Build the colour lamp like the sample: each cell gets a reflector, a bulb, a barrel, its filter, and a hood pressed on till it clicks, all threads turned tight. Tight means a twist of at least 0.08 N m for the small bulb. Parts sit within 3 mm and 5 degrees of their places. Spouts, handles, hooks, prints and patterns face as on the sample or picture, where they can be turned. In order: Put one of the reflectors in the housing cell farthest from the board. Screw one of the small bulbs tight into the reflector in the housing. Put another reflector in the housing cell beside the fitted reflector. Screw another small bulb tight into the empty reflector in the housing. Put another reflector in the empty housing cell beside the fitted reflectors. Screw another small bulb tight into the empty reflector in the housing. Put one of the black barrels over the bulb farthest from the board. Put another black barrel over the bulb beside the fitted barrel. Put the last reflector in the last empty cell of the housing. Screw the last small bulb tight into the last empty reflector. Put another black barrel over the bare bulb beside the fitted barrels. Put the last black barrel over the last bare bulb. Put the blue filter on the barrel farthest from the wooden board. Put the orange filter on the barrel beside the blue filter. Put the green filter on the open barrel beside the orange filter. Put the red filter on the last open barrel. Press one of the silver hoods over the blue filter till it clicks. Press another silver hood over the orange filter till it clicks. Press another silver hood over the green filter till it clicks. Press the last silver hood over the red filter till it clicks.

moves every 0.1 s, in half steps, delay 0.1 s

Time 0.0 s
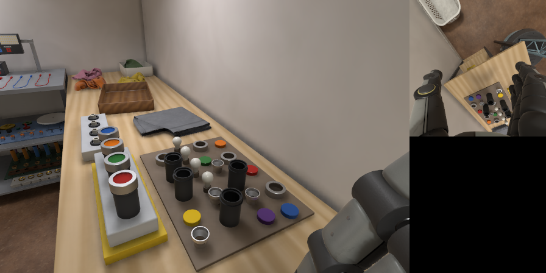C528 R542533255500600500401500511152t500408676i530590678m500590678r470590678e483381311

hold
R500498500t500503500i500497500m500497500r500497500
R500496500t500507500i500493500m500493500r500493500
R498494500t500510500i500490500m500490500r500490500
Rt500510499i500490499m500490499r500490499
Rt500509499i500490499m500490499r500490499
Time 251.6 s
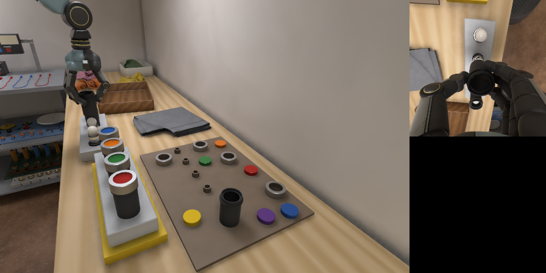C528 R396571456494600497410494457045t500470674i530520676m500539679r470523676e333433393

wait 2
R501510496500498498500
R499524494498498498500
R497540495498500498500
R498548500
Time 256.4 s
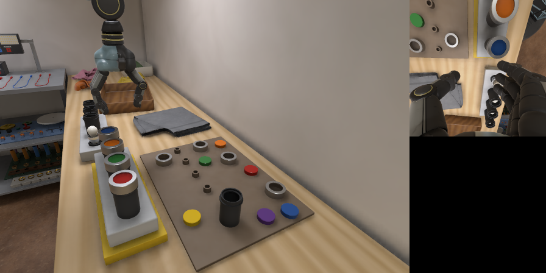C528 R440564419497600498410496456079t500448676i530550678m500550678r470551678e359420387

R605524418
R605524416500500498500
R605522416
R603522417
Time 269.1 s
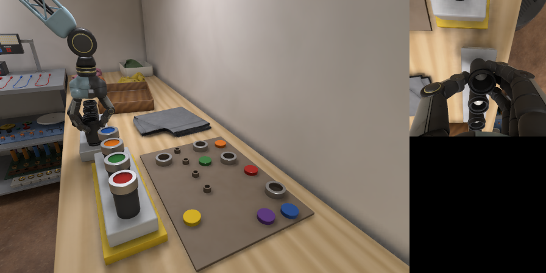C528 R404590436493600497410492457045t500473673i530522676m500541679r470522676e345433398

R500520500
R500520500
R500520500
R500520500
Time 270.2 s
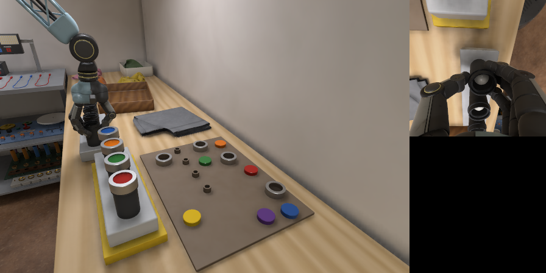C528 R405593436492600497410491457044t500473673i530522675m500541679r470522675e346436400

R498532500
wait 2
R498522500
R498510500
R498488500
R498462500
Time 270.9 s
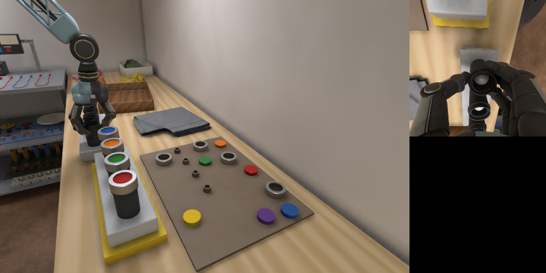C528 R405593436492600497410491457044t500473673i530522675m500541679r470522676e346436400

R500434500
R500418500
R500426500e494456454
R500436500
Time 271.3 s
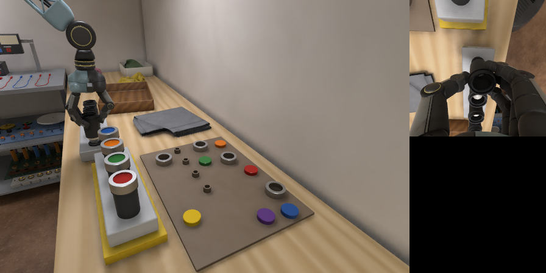C528 R404582436493600497410492457045t500473673i530522676m500541679r470522676e344429393

R502452498
R500468500
R500488500
hold
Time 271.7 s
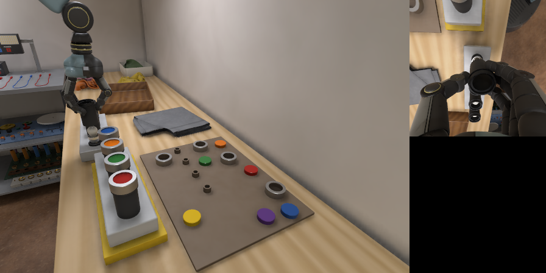C528 R404571436493600497410492457045t500473673i530522676m500541679r470522676e343423387

R500500500
hold
hold
hold
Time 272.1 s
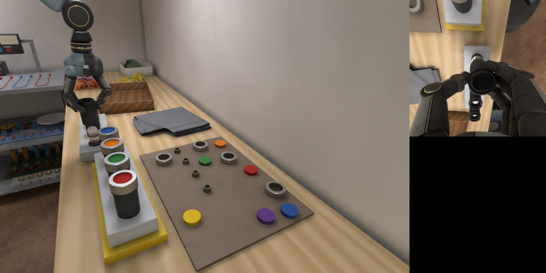C528 R404571436493600497410492457045t500473673i530522676m500541679r470522676e343423386

hold
R500512500
R502524498
R502540498
R502548498
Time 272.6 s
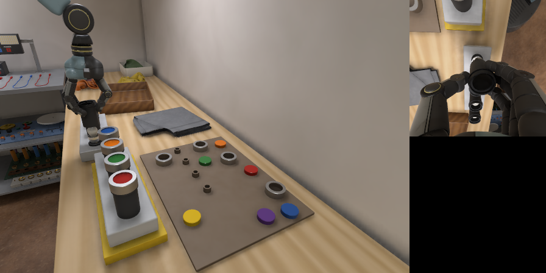C528 R405574436493600497410492457045t500473673i530522676m500541679r470522676e343424388

R500552500
R498552500
R500548500
R500540500
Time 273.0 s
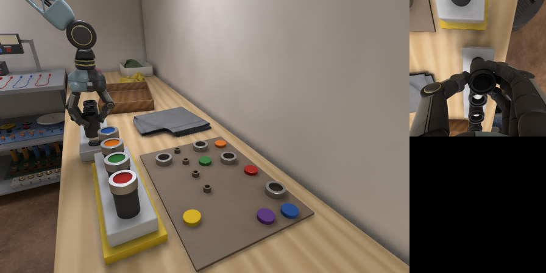C528 R404585436492600497410492457045t500473673i530522676m500541679r470522676e345430394

R502532500
R500526500
R500522498
R500520500
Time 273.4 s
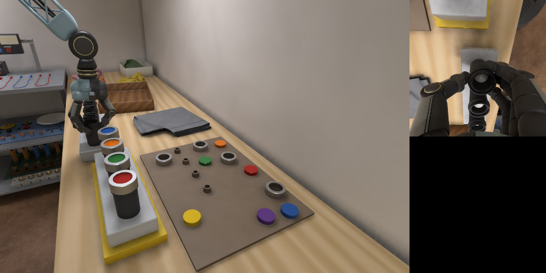C528 R405591436492600497410492457045t500473673i530522676m500541679r470522676e346434399

R500518500
R500520500
R500518500
R500518500500500500500
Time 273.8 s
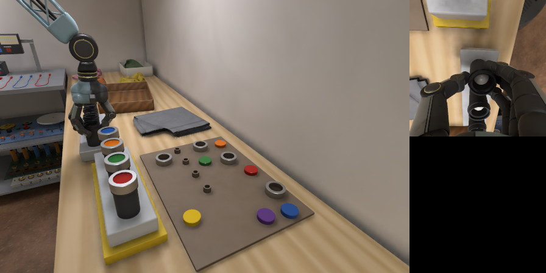C528 R405593436492600497410492457045t500473673i530522675m500541679r470522676e347435400

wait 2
R500522500
R500524500
R500528500
R500532500
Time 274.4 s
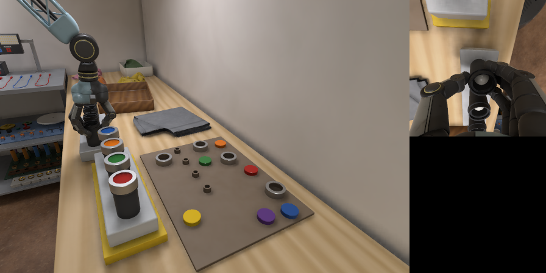C528 R405593436492600497410491457044t500473673i530522675m500541679r470522676e347435400

hold
hold
hold
R498520500
R498508500
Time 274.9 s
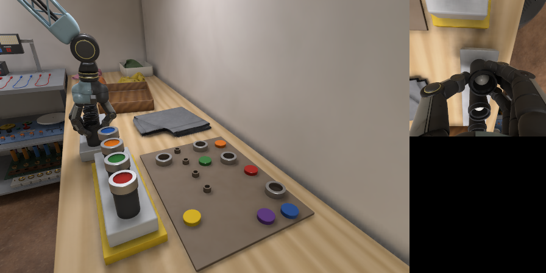C528 R405593436491600497410491457044t500474673i530522675m500542679r470523675e348435400

R500486500
R500462500
R500434500
R500418498
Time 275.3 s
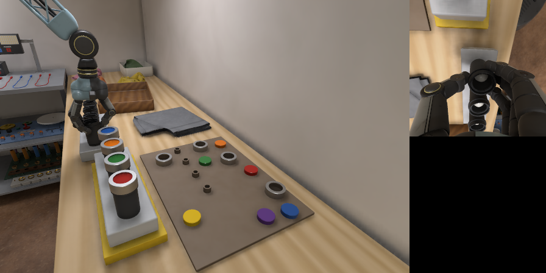C528 R405589436492600497410491457045t500473673i530522676m500541679r470522676e346434398

R500426500
R500438500
R500454500
R500468500
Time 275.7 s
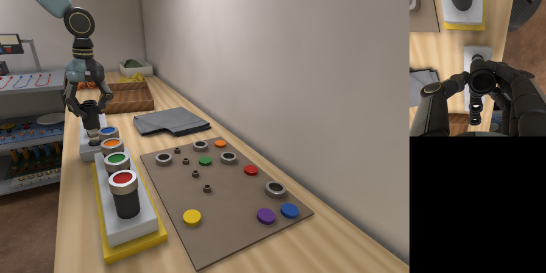C528 R405574436492600497410492457045t500473673i530522676m500541679r470522676e344425389

R502486500
hold
hold
hold
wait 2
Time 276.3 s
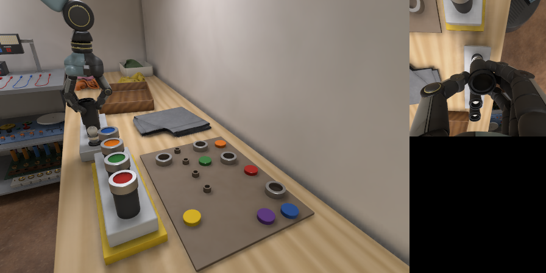C528 R405571436492600497410492457045t500473673i530522676m500541679r470522676e343423387

hold
R498510500
R498524500
R498540500
R500548500
R500552498
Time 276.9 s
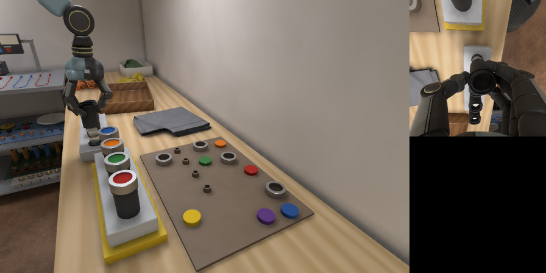C528 R404575436492600497410492457045t500473673i530522676m500541679r470522676e343425389

R500552498
R500548500
R500540500
R500532500
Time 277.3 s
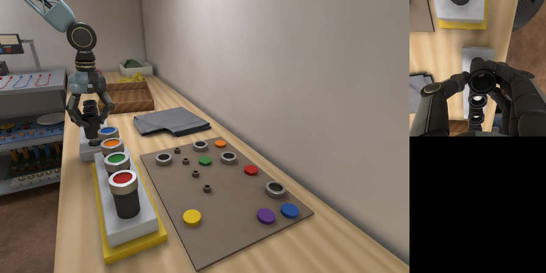C528 R404586436492600497410491457045t500473673i530522676m500541679r470522676e345431396

R500526500
R500522500
R500520500
R500518500
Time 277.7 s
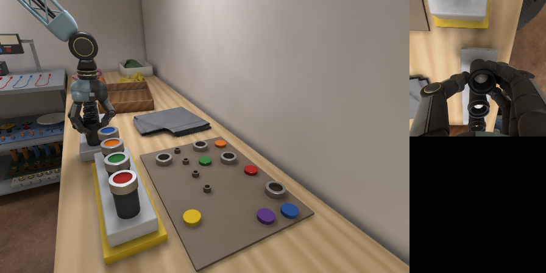C528 R404592436492600497410492457045t500473673i530522676m500541679r470522676e346435399

R500520500
hold
hold
hold
R500512500t500514496i500495499m500485498r500494499
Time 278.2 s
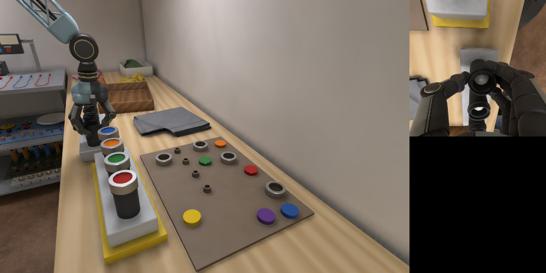C528 R405593436492600497410491457045t500473673i530522675m500541679r470522676e347435400

R500506500t500499500i500499500m500499500r500499500
Ri500501500m500501500r500501500
hold
R500506500t500500499i500501500r500501500
Rt500499500i500502500m500501500r500502500
Rt500495500i500506501m500504500r500506501
Rt500488502i500518502m500508499r500518502
Rt500483502i500526503m500509499r500525502
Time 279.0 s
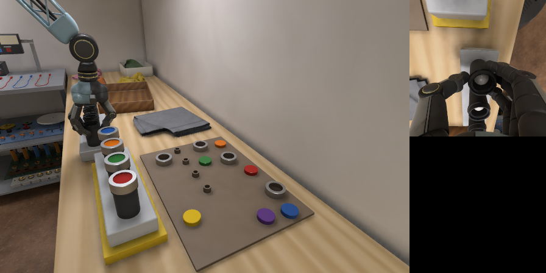C528 R405593436492600497410491457051t500469673i530523675m500544679r470524675e347435400

Rt500484502i500527502m500510499r500525501
Rt500488501i500513501m500507500r500513501
Ri500503500m500504500r500504501
R500498500t500503500i500497500m500497500r500497500
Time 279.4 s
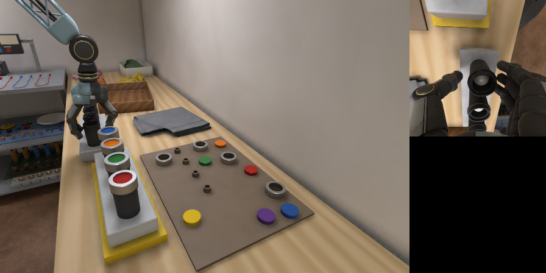C528 R404594436492600497410492457079t500453675i530551678m500555678r470550678e346436400

R500486500i500494500m500493500r500493500
R500470498m500490500r500495500
R502444498t500504500i500495500m500489500r500495500
R505420497500504500500i500495500m500495500r500495500
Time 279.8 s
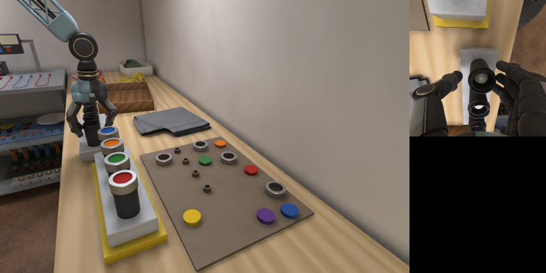C528 R405591436492600497410492457072t500454675i530547678m500550678r470546678e346434398

R514394492500512500500i500495500m500495500
R527382487500520500500t500502500i500499500m500499500r500499500
R549388476500532500500t500510498i500496499m500494499r500496499
R569408468498546500500t500501500i500498500m500497500r500499500
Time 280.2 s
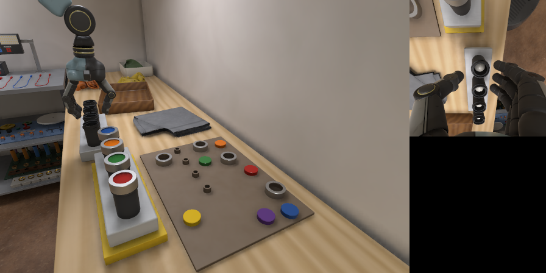C528 R407571434492600498407492464063t500457676i530542678m500543678r470542678e344423387

R585440461498558500500i500499500e521482486
R593468456498564498500t500496501e527498507
R598496453498566498500
R598512453498566498500
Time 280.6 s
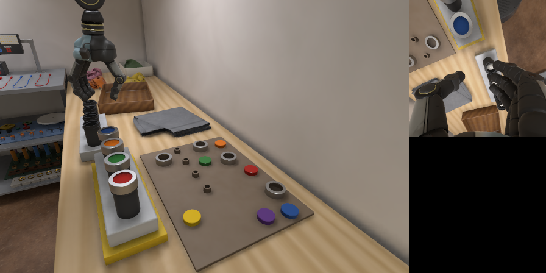C528 R423557427492600501400492501058t500459675i530540678m500541678r470541678e347418382

R596522455498566498500
R598526453498568498500
R596530455500568498500
R596530455500566498500
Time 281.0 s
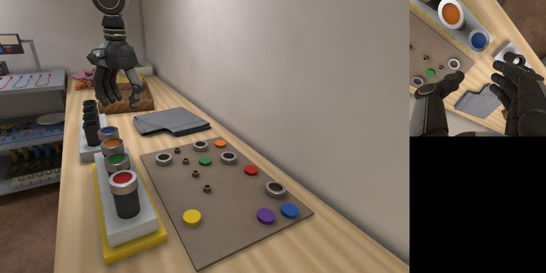C528 R443560417494600503412493547059t500458676i530540678m500541678r470541678e355424392

R596530453498566498500
R596528453498566500500
R596530455498566500500
R596530455498566498500
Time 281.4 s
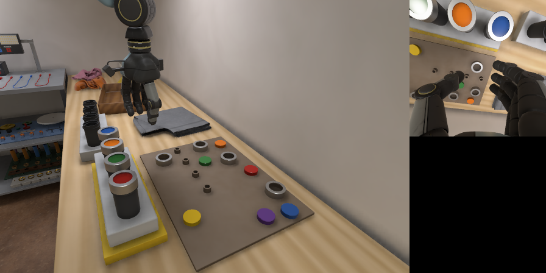C528 R463567408497600505444494583059t500458676i530540678m500541678r470541678e368434403

R594530454498566498500
R594528454498566498500
R596528453498566500500
R596530455500566500500
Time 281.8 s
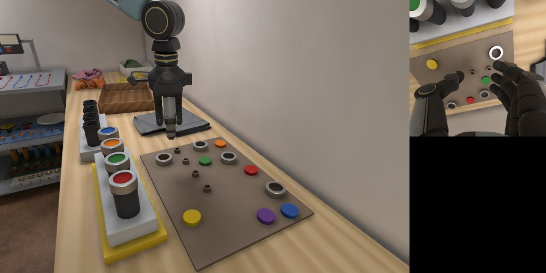C528 R482573398499600504488496599059t500458676i530540678m500541678r470541678e383447411

R596530455500566498500
R594530454498566498500
R596528455498566500500
R596530455500566500500
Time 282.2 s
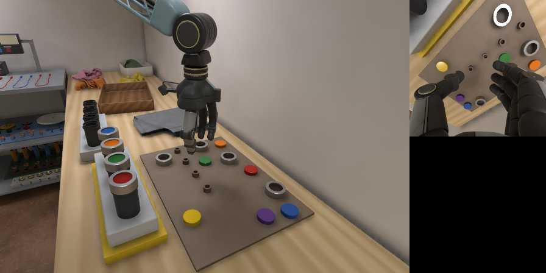C528 R502579389501600503535497594059t500458676i530540678m500541678r470541678e401459415

R596532455500566500500
R594532454500566500500
R596532455498566500500
R596534455500566500500
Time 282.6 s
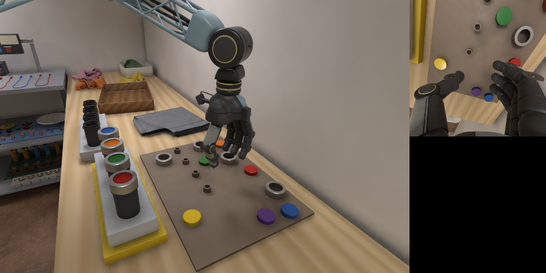C528 R522585379501600501574499567059t500458676i530540678m500541678r470541678e420473414

R596536455500566498500
R594536454500566498500
R594538454500566500500
R593540456500564500500
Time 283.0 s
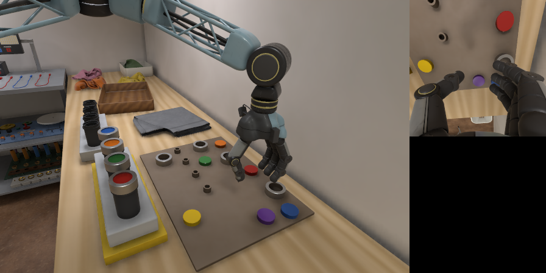C528 R542593370500600500597500525059t500458676i530540678m500541678r470541678e439486408

R587544459502560498500
R573542467502552498500
R549536478500534498500
R528528489500518498500
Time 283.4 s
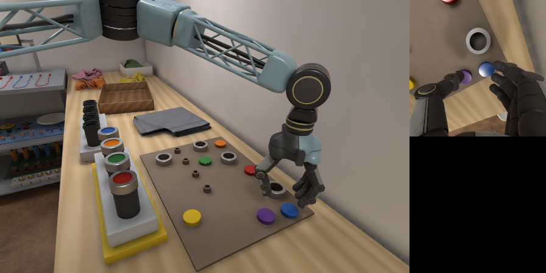C528 R559601361499600500598501482059t500458676i530540678m500541678r470541678e456498398

R511514498
hold
R500498500500500498500
hold
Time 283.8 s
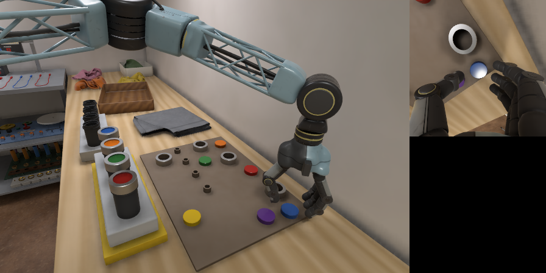C528 R563605360499600500597501474059t500458676i530540678m500541678r470541678e459502396

hold
R500514500
R502528500
R504534501
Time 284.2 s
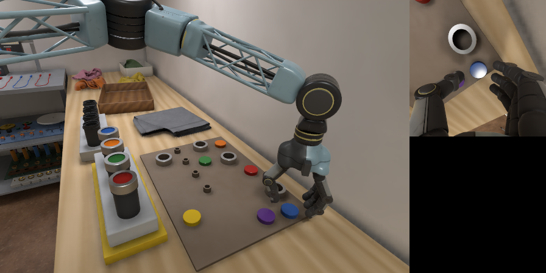C528 R563606360500600500597500474059t500458676i530540678m500541678r470541678e459502396

R502528498
R500520498
R500510500
hold
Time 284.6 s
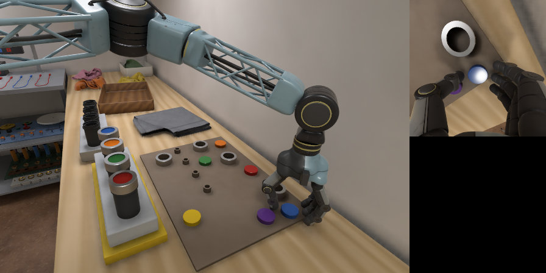C528 R564612359500600500597500474059t500458676i530540678m500541678r470541678e460506395

hold
Rt500503500i500497500m500497500r500497500
R500502500t500507500i500493500m500493500r500493500
Rt500510500i500490500m500490500r500490500
Rt500501500i500500501m500499500r500499500
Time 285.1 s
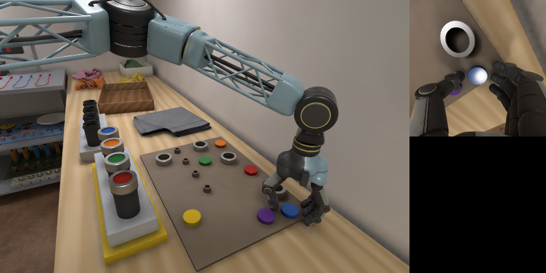C528 R564612360500600500597500474055t500460676i530538678m500539678r470538678e460506395

Rt500505499i500498500m500497500r500498500
Rt500509498i500496499m500495499r500496499
Rt500511498i500495499m500494499r500494499
hold
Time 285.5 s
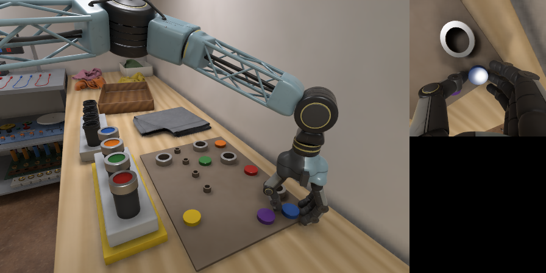C528 R564612360500600500597500474043t500468675i530532678m500534678r470532678e460506395

Ri500497500m500492499r500496500
Rt500507499i500497500m500491499
hold
Ri500498500m500490499r500498500
Rt500508498i500498500
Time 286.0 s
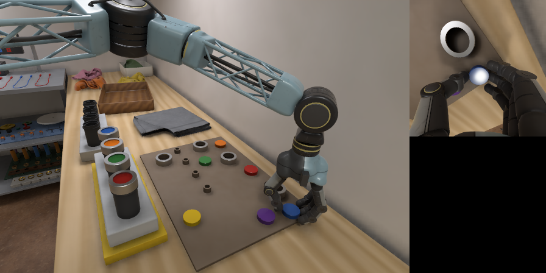C528 R564612360500600500597500474041t500469675i530526677m500534678r470526677e460506395

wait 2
R498488502
R493472505500498500500r500499500
R481446513500490500500t500507499
R465428522500480500500t500506499m500491498
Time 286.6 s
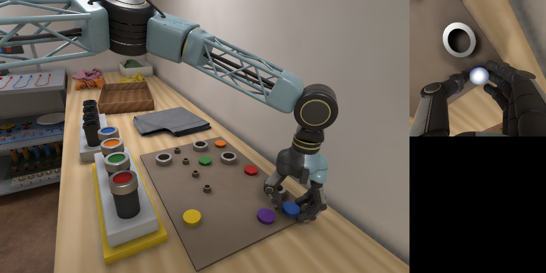C528 R563610360500600500597500475041t500470675i530525677m500535679r470526677e459504396

R439418544500464500500t500504499i500501500r500501500
R414424559500450502500t500503499m500492498r500502500
R397438573498442502500t500502500i500502501
R392450576498438502500m500493499
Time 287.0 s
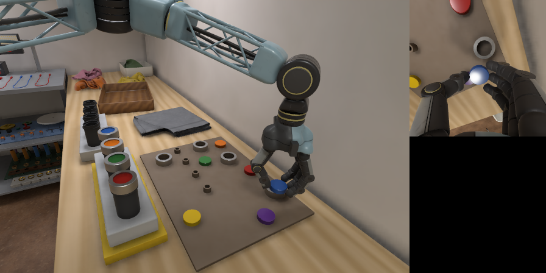C528 R552595368501600501600499498042t500469676i530526677m500534679r470526677e447491404

R390462579498434502500t500505499m500491498
R387468581500434502500
R385476583500434502500i500499499m500493498
R386480581498432502500m500493499
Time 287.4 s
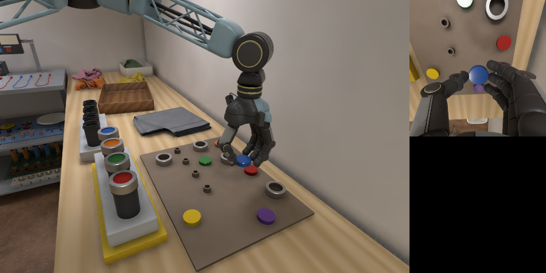C528 R530586384501600500591499542042t500468676i530527678m500533679r470527677e424479414

R384484580498432502500t500505499
R385486583500434502500
R385488583500434502500
R386490581498434502500
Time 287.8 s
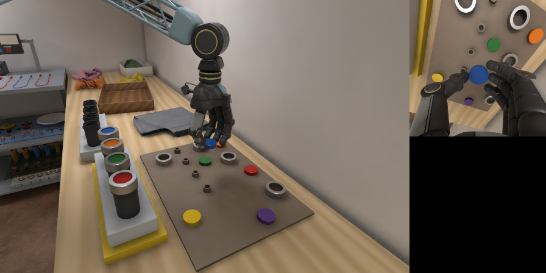C528 R506583401501600500561499579042t500468676i530526677m500534679r470527677e401468419

R386490581498434502500
R386490581500434502500
R386490581500434502500i500501501
R385490583500432500500
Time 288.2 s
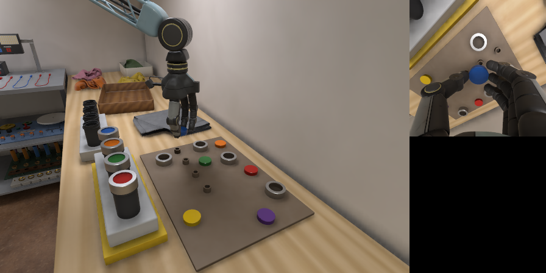C528 R483581417500600500518500598042t500468676i530526677m500534679r470527677e378460419

R386490581500432500500t500504499
R386490581500434502500m500493499
R386490581500434502500
R387490581500434500500
